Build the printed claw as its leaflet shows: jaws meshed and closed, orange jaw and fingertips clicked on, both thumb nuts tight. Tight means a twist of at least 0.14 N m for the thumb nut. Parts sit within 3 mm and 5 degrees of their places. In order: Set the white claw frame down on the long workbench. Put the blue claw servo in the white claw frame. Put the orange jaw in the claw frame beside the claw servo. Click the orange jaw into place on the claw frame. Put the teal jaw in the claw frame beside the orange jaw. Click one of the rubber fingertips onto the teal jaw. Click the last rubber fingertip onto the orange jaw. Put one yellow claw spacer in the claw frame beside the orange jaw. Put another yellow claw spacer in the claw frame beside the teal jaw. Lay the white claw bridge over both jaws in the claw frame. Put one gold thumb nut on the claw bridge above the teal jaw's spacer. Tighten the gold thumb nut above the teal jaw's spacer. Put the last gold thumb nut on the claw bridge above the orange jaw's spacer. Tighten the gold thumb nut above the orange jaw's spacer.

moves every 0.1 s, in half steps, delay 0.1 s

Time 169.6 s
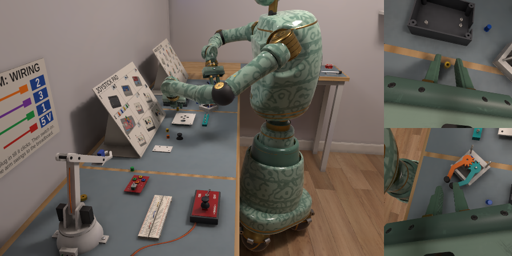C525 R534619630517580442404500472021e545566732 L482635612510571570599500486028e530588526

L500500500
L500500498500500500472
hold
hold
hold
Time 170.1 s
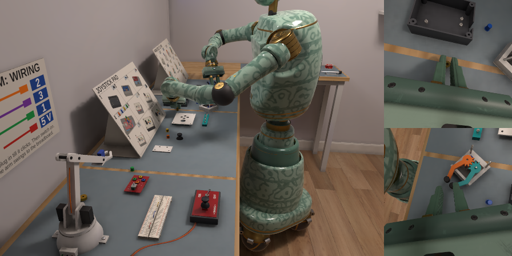C525 R534619630517580442404500472021e545566732 L482636612510571570599500486010e530588526

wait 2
L508474499
L521448498500502500500
L548440493500504500500
L577446488500506500500
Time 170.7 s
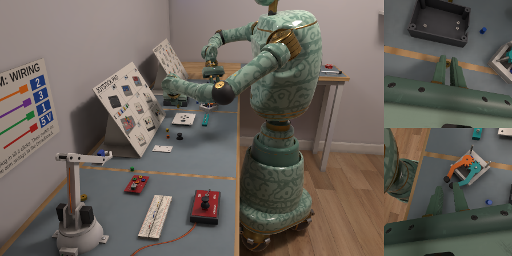C525 R534619630517580442404500472021e545566732 L484630612510571570599500485010e530586523

L597456483500506498500
L605466483500506498500
L607474483500508498500
L605478483500508498500
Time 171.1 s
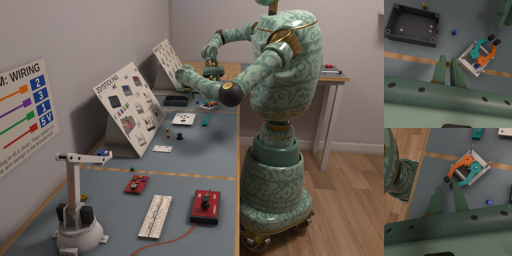C525 R534619630517580442404500472021e545566732 L500621609512571569598501483010e537584510

L588492486500506498500
L569502490500506498500e531510475
L540504495
hold
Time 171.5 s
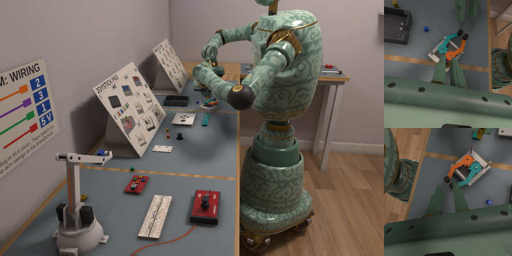C525 R534619630517580442404500472021e545566732 L522618605515571569598500478010e544584502

hold
L500500500
L500500500
L497504506
